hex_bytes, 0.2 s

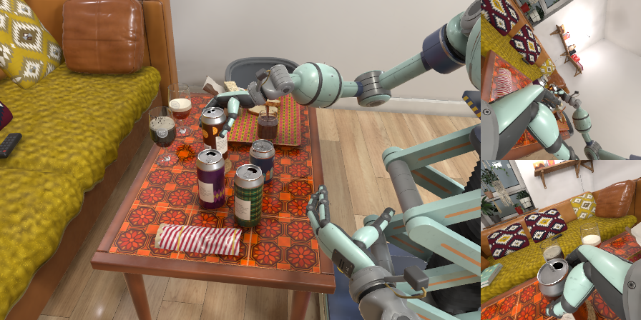R -72 511 828, -50 63 -59, -75 3 66, 57, tips 16 4 125, 21 74 125, 4 78 125, -12 76 122. L 200 433 458, 44 -7 89, 90 -1 -44, 96, tips 15 12 123, 21 -104 125, 4 -106 126, -13 -107 122. Camera 641, 1 60 80, 100 -1 0

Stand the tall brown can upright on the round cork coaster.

7958098558008008008F0800800800800800800800800800800800800800800800800800800000800800800800800800800800800800800800
